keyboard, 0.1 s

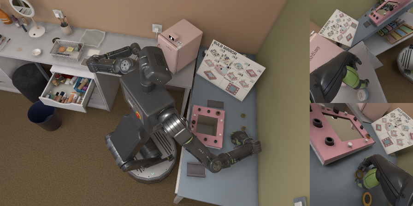R 541 1425 507, -2 100 3, -23 -3 97, 30, tips 15 23 125, 24 68 125, 6 67 126, -10 40 66, -21 39 59. L -29 1303 1020, 0 100 0, -99 0 10, 37, tips 15 -12 124, 15 -82 125, 6 -44 74, -9 -41 66, -21 -39 60. Base. Camera 1441, 0 87 49, 100 0 0

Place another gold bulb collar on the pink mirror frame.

R> x16
